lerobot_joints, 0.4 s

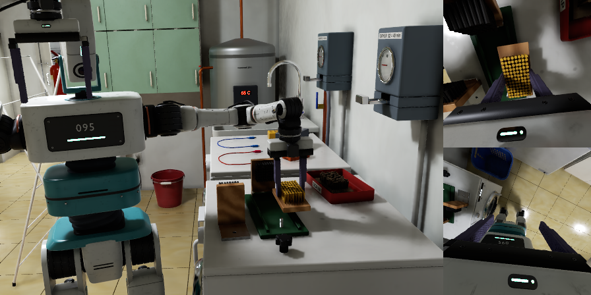R joints 157 13 -106 78 -26 106 -115, 302 -43 427, 0 0 -100, 0 -100 0, 128. L joints 106 114 -93 110 -93 103 -16, 239 577 83, 1 2 -100, 21 98 2, 61. Torso joints 394. Base. Camera 1284 65 533, -93 26 -26, 28 96 -3
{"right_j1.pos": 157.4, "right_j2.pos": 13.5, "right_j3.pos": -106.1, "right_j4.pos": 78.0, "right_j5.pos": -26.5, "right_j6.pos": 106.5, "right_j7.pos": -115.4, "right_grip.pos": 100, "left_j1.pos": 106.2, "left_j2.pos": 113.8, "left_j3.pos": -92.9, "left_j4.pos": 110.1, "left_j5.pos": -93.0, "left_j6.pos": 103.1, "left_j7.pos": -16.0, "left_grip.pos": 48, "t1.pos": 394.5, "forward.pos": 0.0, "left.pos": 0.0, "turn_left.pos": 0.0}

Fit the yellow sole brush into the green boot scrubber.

{"right_j1.pos": 157.5, "right_j2.pos": 13.6, "right_j3.pos": -106.1, "right_j4.pos": 78.2, "right_j5.pos": -26.5, "right_j6.pos": 106.3, "right_j7.pos": -115.3, "right_grip.pos": 100, "left_j1.pos": 98.7, "left_j2.pos": 118.5, "left_j3.pos": -90.4, "left_j4.pos": 121.5, "left_j5.pos": -89.9, "left_j6.pos": 98.3, "left_j7.pos": -7.2, "left_grip.pos": 40, "t1.pos": 395.0, "forward.pos": 0.0, "left.pos": 0.0, "turn_left.pos": 0.0}
